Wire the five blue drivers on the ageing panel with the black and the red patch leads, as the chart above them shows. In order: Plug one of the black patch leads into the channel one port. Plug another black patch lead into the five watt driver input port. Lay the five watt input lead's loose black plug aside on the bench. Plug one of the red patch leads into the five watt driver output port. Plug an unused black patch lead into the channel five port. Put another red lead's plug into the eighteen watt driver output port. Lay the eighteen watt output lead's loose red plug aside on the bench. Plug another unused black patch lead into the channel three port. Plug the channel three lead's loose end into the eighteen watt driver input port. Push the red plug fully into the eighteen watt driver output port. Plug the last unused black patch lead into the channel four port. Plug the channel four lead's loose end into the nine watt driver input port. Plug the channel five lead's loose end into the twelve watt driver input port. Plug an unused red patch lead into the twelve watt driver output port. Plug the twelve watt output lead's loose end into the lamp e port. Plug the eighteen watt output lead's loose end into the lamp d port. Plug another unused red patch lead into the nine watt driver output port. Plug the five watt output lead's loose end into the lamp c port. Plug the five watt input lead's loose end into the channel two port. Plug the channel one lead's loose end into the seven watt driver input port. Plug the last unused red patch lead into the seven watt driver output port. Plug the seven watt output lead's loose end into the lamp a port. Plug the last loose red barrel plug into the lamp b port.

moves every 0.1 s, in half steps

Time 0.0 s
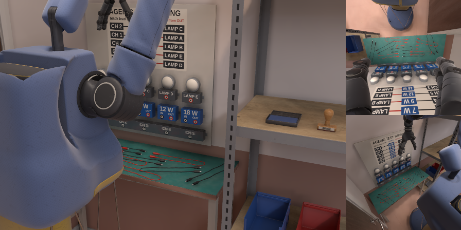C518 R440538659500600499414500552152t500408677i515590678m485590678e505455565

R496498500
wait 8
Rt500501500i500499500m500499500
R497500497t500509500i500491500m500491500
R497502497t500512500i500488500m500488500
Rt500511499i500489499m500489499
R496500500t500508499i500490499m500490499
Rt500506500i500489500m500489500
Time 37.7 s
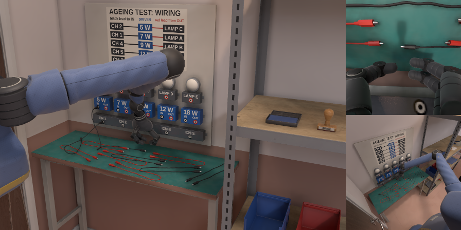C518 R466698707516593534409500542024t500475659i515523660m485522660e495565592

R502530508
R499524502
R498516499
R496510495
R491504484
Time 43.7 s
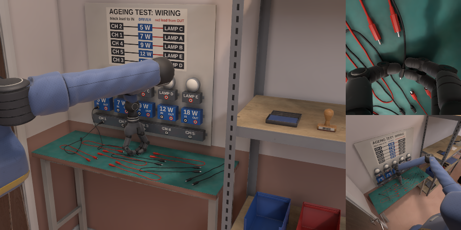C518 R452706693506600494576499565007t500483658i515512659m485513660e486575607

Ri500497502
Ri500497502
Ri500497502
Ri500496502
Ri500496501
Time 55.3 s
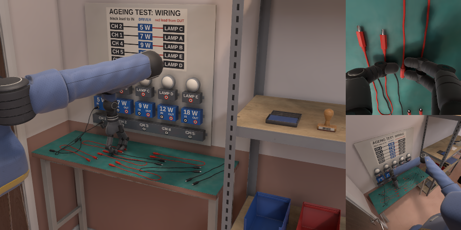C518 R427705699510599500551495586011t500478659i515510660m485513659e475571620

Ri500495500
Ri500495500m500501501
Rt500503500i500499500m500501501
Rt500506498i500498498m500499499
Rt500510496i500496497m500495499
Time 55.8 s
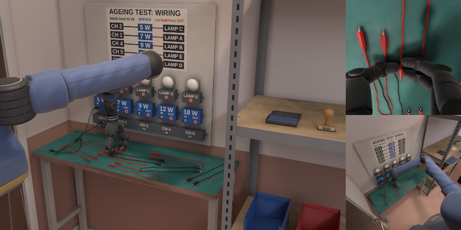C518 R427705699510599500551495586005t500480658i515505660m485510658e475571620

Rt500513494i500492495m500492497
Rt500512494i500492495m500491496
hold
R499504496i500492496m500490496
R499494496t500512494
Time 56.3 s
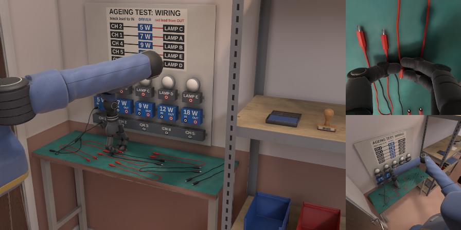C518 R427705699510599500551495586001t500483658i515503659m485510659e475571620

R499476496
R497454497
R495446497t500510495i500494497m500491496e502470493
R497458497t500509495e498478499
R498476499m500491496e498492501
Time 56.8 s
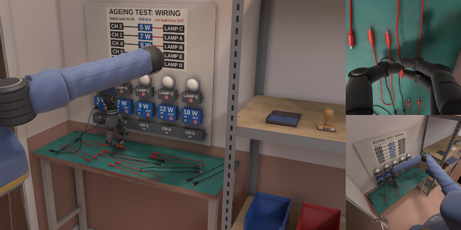C518 R427696699510600499551496586000t500484659i515503660m485510660e476565618

Ri500493496e497498503
hold
hold
hold
R494476493500498500500
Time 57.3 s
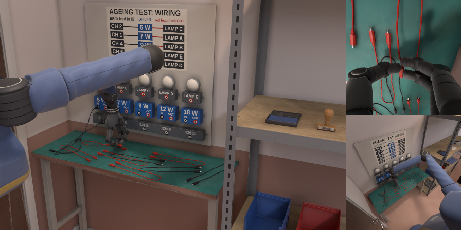C518 R427695699509600499551496586000t500484659i515503660m485510660e476564618

R492452488499490502500
R487420483499468504500
R476400480499446504500t500511494i500493496m500490495e512436470
R453400495502426506500e497432482
R427414514502412506500t500512493i500492496m500489495e482442501
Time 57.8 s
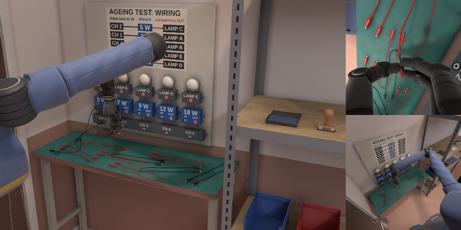C518 R421674696505600503514496599000t500484660i515502660m485510661e478550612

R408434534504406505500t500513492i500491495m500488494e462454525
R397446546505406505500t500514491m500487493e450462537
R398454552507406504500e448468538
R416458557509408502500e453472532
R454468563509418502500e463480525
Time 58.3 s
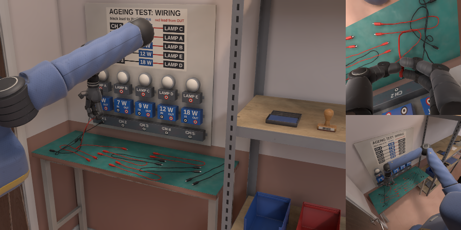C518 R395660709497599509431491572000t500484660i515502660m485510661e464538621

R490482565509434502500e476492517
R515492566506458500500e484502515
R524496564504482501500e483510520
R520498548502494501500
R512498528
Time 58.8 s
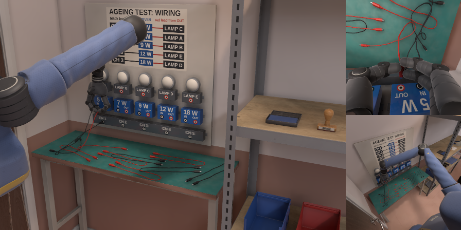C518 R398658726492599511411488543000t500484660i515501660m485510661e458537626

R503496512
hold
hold
hold
R501498504501500498500
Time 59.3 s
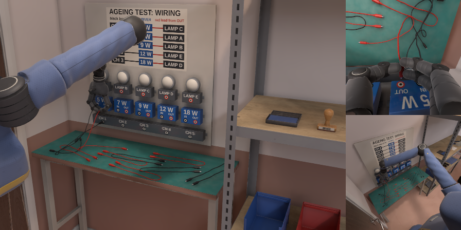C518 R399658728492599512411487543000t500484660i515501660m485510661e458537626

R502500508503500497500
R503500512503500497500
R504498513503500497500
R504498513504500499500
R503498510504500499500
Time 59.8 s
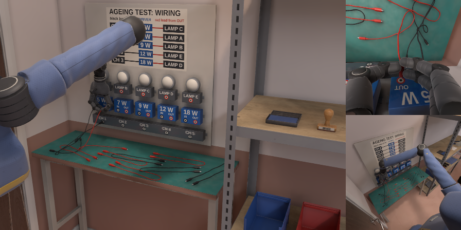C518 R400658731494599515410488543000t500484660i515501660m485510661e457538627

R505498509
R503496512
R504498513
R506498515
R507496517
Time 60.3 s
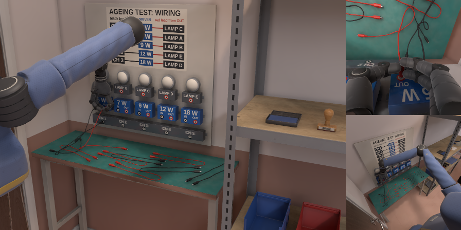C518 R401658734494599515410488542000t500484660i515501660m485509661e456539628

R506496515
hold
R505498511
hold
hold
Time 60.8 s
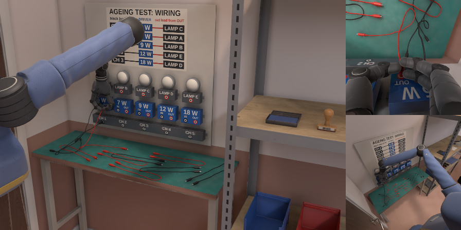C518 R402658734494599515410488542000t500484660i515501659m485509661e456539628

hold
hold
R502498508t500514491
R501498504t500509494i500499497m500494495
R501498502500500500500t500500498i500512500m500505498
Rt500493499i500515500m500512499
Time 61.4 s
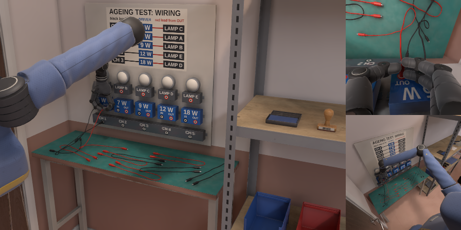C518 R402658734494599515410488543003t500484658i515507659m485511659e456539628

Rt500491500i500519501m500513500
R496494501i500518502
R494482493t500497500i500509501m500504500e496490499
R498466484i500502500
R515448473503502495500
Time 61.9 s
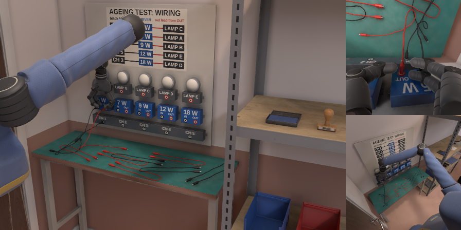C518 R403653733495599516410488543025t500475659i515524660m485523660e457536627

R537442462507502490500
R564458448511502487500i500499500e546464441
R588482435512504484500e559474431
R599496430513504482500e566486425
R597504433515504481500e562492426
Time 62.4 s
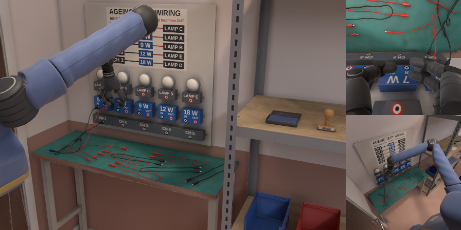C518 R425647717509596528411496544025t500475659i515523660m485523660e470527609

R585522440514504484500e553506439
R564540455509504487500
R536568473504502493500
R514590490503502495500e515554517
R503602497e508560527
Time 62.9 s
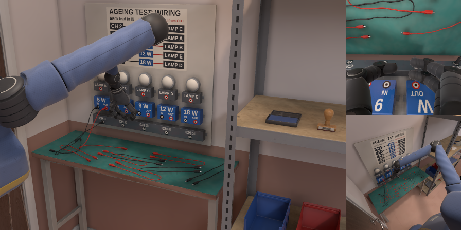C518 R438664709518592534412500547025t500475659i515523660m485523660e480534601

R498602499e506564527
R498598499e504566528
R498586499
R498564499e513566511
R498542499e519566501
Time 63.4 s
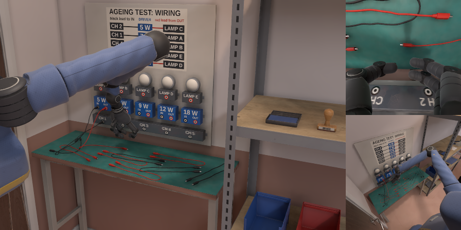C518 R439687709518593533412501547025t500475659i515523660m485523660e482550607

R498516499e515542496
R498502499
hold
hold
R501504502
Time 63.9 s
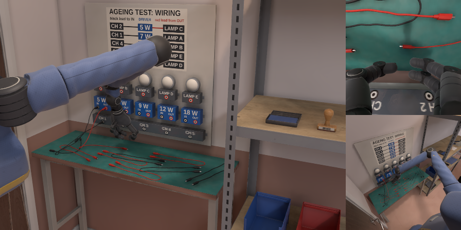C518 R438690709518592534412500547025t500475659i515523660m485523660e483555607

R504514507500498500500
R510526512
R513534515
R513536517500500500500
R511534516e497530511
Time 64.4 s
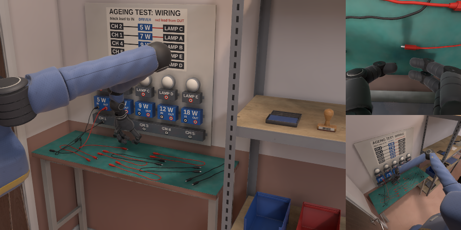C518 R442699713518593533411500546025t500475659i515523660m485523660e483561609

R505530509e496522509
R501522502500498500500
R498518499
R496512495
R491504484
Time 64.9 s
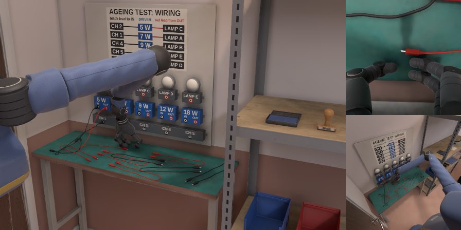C518 R443704714517593533411500545024t500475659i515522659m485523660e483565610

R485502471
R482500466
R484498467500500500500i500501502
R490492480i500502502e503494495
R495480491
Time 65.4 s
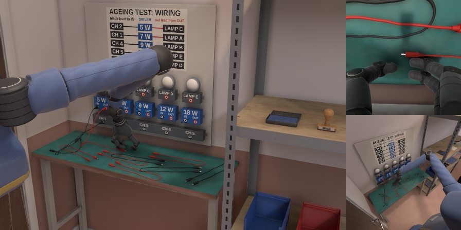C518 R439703707517593533411500545025t500475659i515523660m485523660e485564608

R495460497
R498444499
R498448501i500499500
R498464501
R498480501
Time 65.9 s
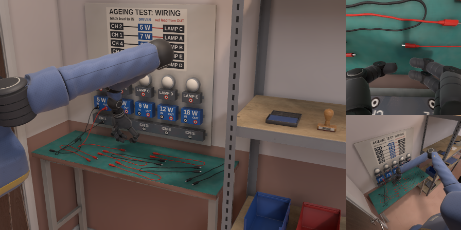C518 R439693707517593533411500545024t500475659i515522660m485523660e485558605

R498490501
hold
hold
R507488479501506502500e510494485
R523480458499512504500e524488462
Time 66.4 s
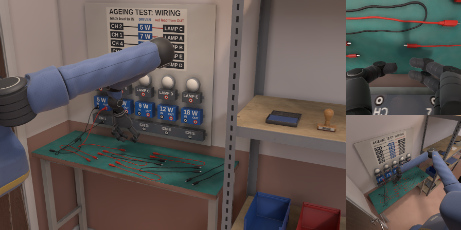C518 R441691704517593533412499548024t500475659i515522660m485523660e486556603

R555480445496522509500e539496441
R585488440495530512500e549506426
R603490437494536514500e551510417
R605492439494538514500e545510418
R605492439493538512500e540512422
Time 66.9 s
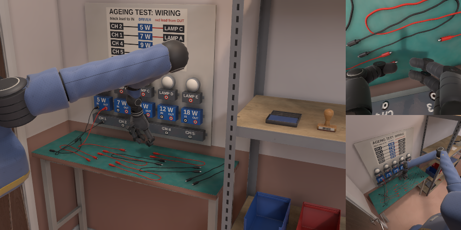C518 R467688687514596524432492573024t500475659i515522660m485523660e499556583

R609492438493540510500e537514425
R607492438493540510500e530512431
R609492438492540509500e530528431
R609492438492540509500e529542434
R611492437491540507500
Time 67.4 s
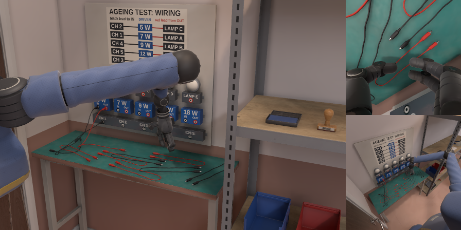C518 R498687669511599512465492594024t500475659i515522660m485523660e508561561

R607492438491540505500
R605490439491540505500e510510464
R602490442493538504500e508504469
R597492445492536502500e505502480
R570494459494526500500e501498496
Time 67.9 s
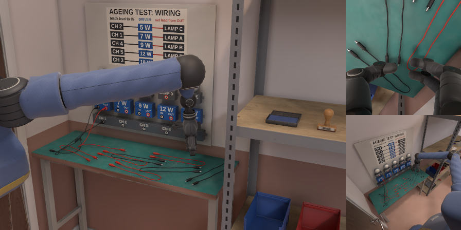C518 R524686654509600502498498600024t500475659i515522660m485523660e511563549

R543494475496516499500e499498504
R518494489498508499500e498500509
hold
R498496499
hold
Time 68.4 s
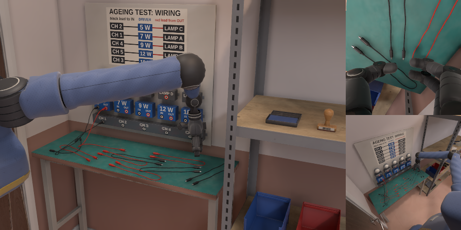C518 R530685650509600500506500600024t500475659i515522660m485523660e511562548

R498500499
R496512501498498501500t500503499i500498499m500498500
R496530501496498499500t500503500i500498500
R495556504494498500500t500503498i500497498m500498499
R493574504492498500500t500499500i500499500m500500501
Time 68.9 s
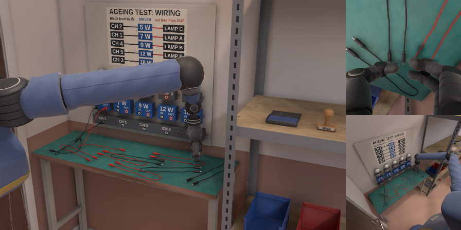C518 R530696651508600496505504600019t500478658i515520659m485521659e511565553

R497566503t500500501m500499500e493530541
R497546505t500500501i500501501
R497522505
R496506509
R498500513500498500500
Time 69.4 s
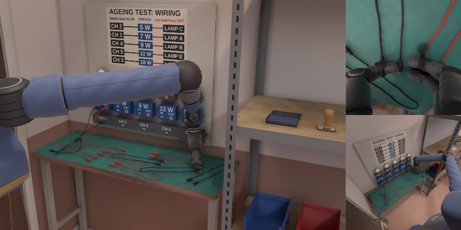C518 R530705653509599494504505600020t500478658i515520660m485520660e509570560

R498500513
hold
hold
hold
hold
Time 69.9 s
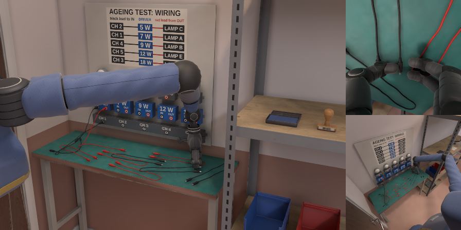C518 R530705654508599494503505600019t500478658i515520660m485520660e509570561

hold
R498496499
R495496497i500502501
R490496494502500499500
R485498492
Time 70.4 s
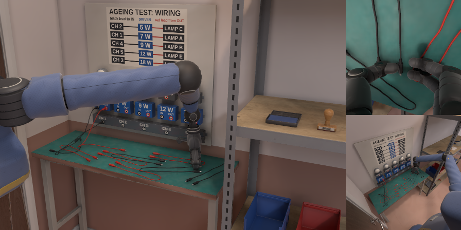C518 R529705654508600495504505600020t500478658i515521660m485520660e509570560

R481498491502498499500
R483500492502498499500
R490506494
R497508497
Rt500504501i500496501m500496501
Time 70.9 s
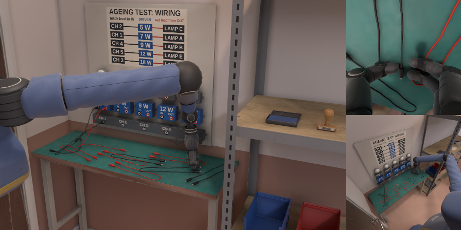C518 R526706653509600496503504600018t500479658i515520659m485520660e510571559

R499506496t500504501i500496501
Rt500504500i500496501m500495500
Rt500498500i500496501m500494500
Rm500494500
Ri500497502m500495500
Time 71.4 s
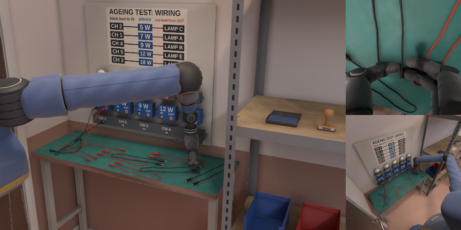C518 R526706653508600497503503600010t500481658i515515658m485512661e510571558

Ri500497501m500494499
Rm500494499
Ri500497502m500498500
Ri500497502m500501500
Ri500497502
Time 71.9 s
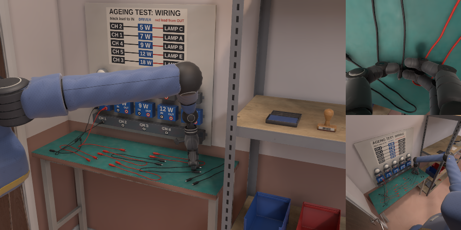C518 R526706653508600497503503600007t500480659i515511659m485509660e510571558

Ri500497501
Ri500497501
Rt500504499i500500501m500498499
Rt500508497i500498499m500494497
Rt500512494i500494497m500491495
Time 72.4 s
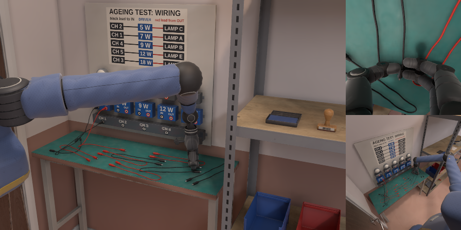C518 R526706653508600496503503600003t500483658i515508658m485509660e510571558

Rt500512494i500493497m500490495
R499492496
R499478496t500511495i500494498
R498458499t500510496
R496446499t500506497i500497499m500492497e499478496
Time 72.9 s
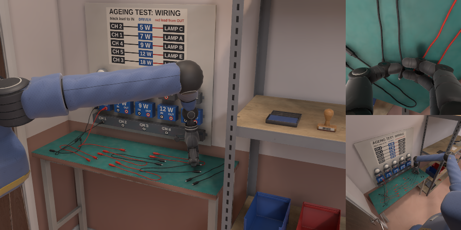C518 R526701653509600496503503600000t500485658i515507658m485509660e510569556

R496452499t500505498i500498500m500493498e498482501
R498466499e498488501
R499484498i500497499
R498494501t500506497m500492496
hold
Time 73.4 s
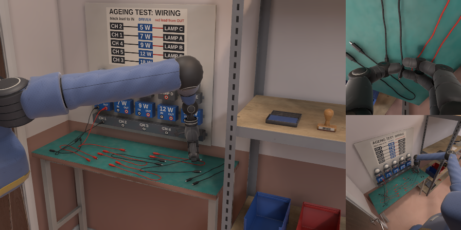C518 R526695653509600496503504600001t500484659i515508660m485509661e510565555

hold
hold
hold
hold
hold
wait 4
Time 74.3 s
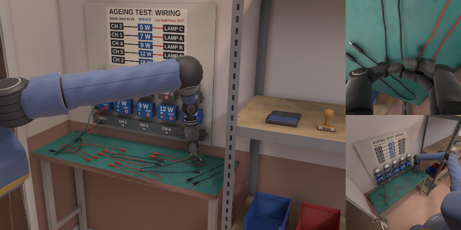C518 R526695653509600496503504600001t500484659i515507660m485509661e510565556

hold
hold
R491476498
R483452499502498499500
R473422499500488500500
R464396498498474501500e496456487
